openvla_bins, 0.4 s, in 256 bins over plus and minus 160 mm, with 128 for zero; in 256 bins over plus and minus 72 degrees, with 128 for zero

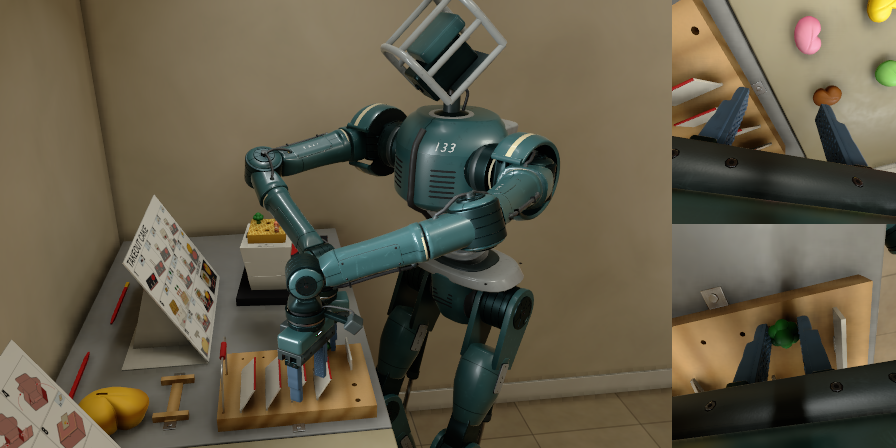R -26 268 1411, 2 92 38, 99 -6 9, 28. L -48 277 1122, 2 92 39, -50 34 -80, 68. Base. Camera 836, -2 -92 -38

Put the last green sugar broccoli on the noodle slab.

128 125 127 128 128 128 57 128 128 128 128 128 128 158 128 128 128
